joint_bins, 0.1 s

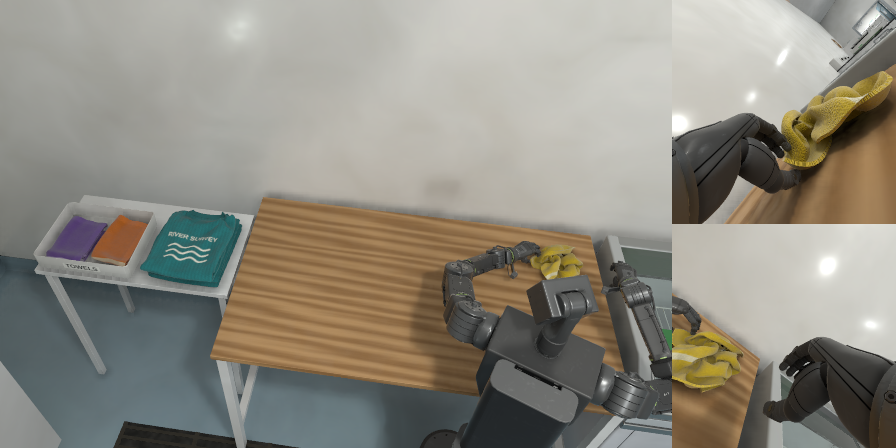R joints 46 37 -39 108 27 -63 33, 625 -140 194, 43 12 -90, 86 24 44, 44, tips 12 11 104, 17 68 106, 3 68 105, -10 68 102, -23 70 92. L joints 60 25 -79 45 16 16 52, 734 120 26, 54 -38 -75, -61 43 -66, 25, tips 13 -20 104, 18 -58 105, 3 -58 105, -11 -59 102, -23 -60 92. Torso joints 691. Base. Camera -897 118 1651, 61 33 -72, 50 -86 3

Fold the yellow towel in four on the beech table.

128 128 128 128 128 128 128 141 128 128 128 128 128 128 128 128 128 128 128 128 128 128 128 127 129 129 131 128 126 127 80 128 128 128 128 128 128 128 128 128 128 128 128 128 128 128 128 128 128 128
